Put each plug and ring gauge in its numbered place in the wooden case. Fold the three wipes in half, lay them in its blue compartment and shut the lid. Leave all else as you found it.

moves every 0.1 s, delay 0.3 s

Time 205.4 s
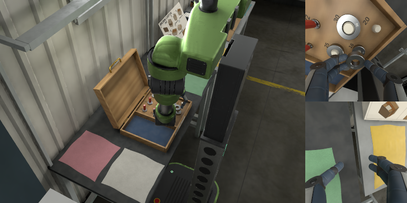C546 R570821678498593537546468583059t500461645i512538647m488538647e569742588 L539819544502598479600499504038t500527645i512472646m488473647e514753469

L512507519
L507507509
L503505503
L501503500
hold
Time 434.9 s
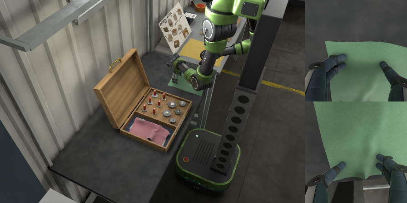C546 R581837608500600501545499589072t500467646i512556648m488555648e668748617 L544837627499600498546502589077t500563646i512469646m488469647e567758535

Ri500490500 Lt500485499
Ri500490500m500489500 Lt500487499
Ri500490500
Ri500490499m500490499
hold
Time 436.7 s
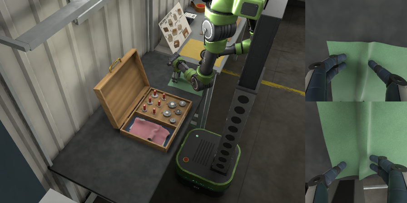C546 R580835607499600500545501589055t500468646i512540647m488540646e668747617 L544835627499600498545502589051t500538646i512469646m488469647e568759534

R500499500t500501500i500499500 L500499500t500499500m500501500
R501497501t500505500i500491500m500491500 L501496501501500500500t500491500i500505500m500505500
R502494503i500488500m500488500 L502493503t500488500
R503492505t500505500i500488500m500488500 L504491506m500505500
R505492508i500499500m500499500 L505491508i500504500
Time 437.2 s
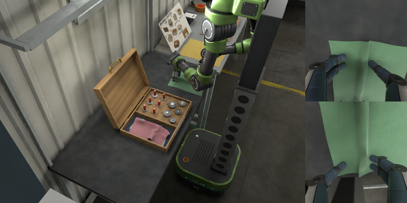C546 R581833608499600499545501589054t500468646i512539647m488540646e669747617 L544834627500600497545502589051t500537646i512469646m488470647e568758534

R506493510t500511497i500495499m500495499 L505493509t500496499i500504500m500505499
R506495511t500501500i500499500m500499500 L506495510501500500500t500499500i500502500m500501500
R506497511t500507498i500492499m500493499 L506497511
R506499511501501499500t500496501i500498500m500498500 L506498511
R506500511t500502500i500497500m500497500 L506499511
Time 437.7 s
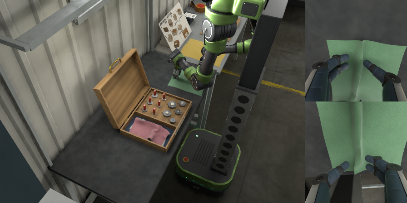C546 R582830611499600499545501589034t500478645i512528646m488529646e670746612 L545830630500600498545502589032t500525645i512476646m488476646e567758536

R506500510t500495502i500500501m500499501 L506500510
R505500508500500500500t500497501 L505500508
R504500505 L504500506
R502500503 L502500503
hold
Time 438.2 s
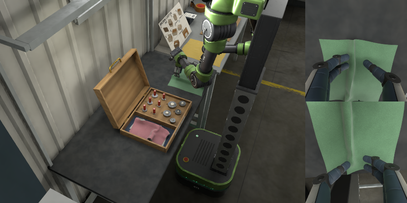C546 R585830616500600500546500589031t500477645i512524647m488525646e669745604 L548830635500600499546501589032t500525646i512476646m488476647e567758539

hold
hold
Rt500496500i500503500m500503500 Lt500504500i500496500m500496500
R500500499t500488500i500512500m500512500 Lt500513500i500487500m500487500
Rt500485500i500515500m500515500 L500500499t500514500i500486500m500486500
hold
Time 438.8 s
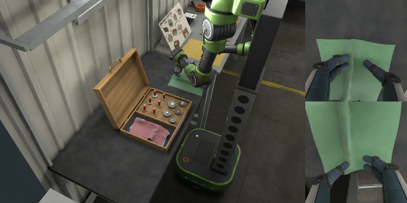C546 R585830617500600500545500589033t500475646i512525647m488524647e668745601 L549830636500600499546501589032t500525646i512476646m488476647e567757540

hold
hold
hold
R500501499 L500500499
L500501499
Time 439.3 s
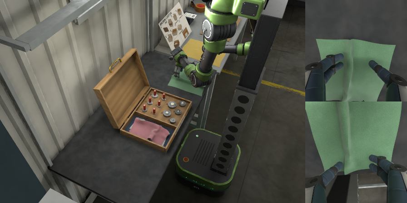C546 R585830617500600500545500589063t500459646i512539647m488539647e668745602 L548830636500600499546501589060t500539646i512462646m488462647e567757540

R500502499
R500502499 L500502498
R500502498 L500502498500499500500
hold
R500502499 L500501499
R500502499 L500502499
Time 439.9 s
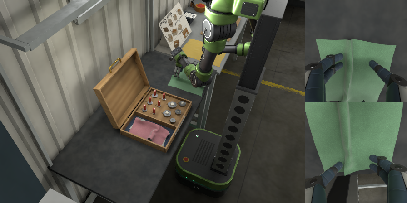C546 R585831617500600500545500589063t500459646i512539647m488539647e668745602 L548831636500600499546501589060t500540646i512462646m488462647e567757540

R500503499 L500503499
R500504499 L500504499
R501506499 L501505499
R501508499 L501507499
R501509500 L501509500
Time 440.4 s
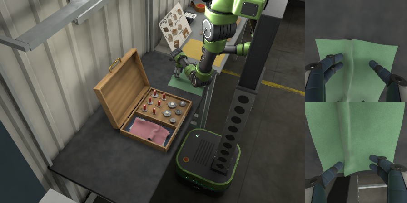C546 R585832616500600500545500589063t500459646i512539647m488539647e668746602 L548832636500600499545501589060t500540646i512462646m488462647e567757541

R500509500 L500509500
R500508500 L500507500
R500506500 L500506499
hold
hold
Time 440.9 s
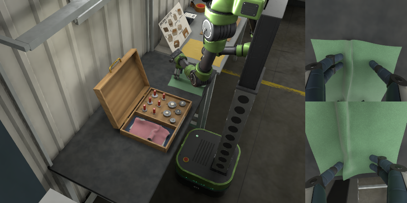C546 R585835617500600500545500589063t500459646i512539647m488539647e667746602 L548835636500600499545501589060t500540646i512462646m488462647e566757541

R501500499 L501500499
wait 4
R500501499 L500501499
R500502499 L500503499
R500502499 L500504499
R500502499 L500504500
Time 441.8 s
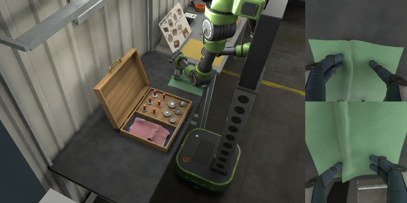C546 R585837617500600500545500589063t500459646i512539647m488539647e666747602 L548837636500600499545501589060t500540646i512462646m488462647e566757542

R501503499 L500504499
hold
R501502500 L500503499
hold
L500503499500500501500
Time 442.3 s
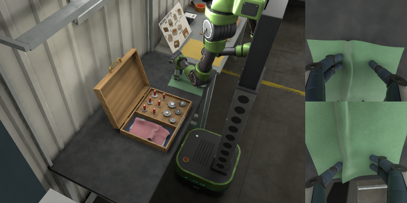C546 R585837617500600500546500589063t500459646i512540647m488540647e666747603 L548837636500600499545501589060t500539645i512462646m488461646e566757542

Ri500500499 Lt500502500
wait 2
Rt500515500i500491501m500490501 Lt500502501
hold
Rt500515500i500491501
R500502498t500514499i500490500m500489500
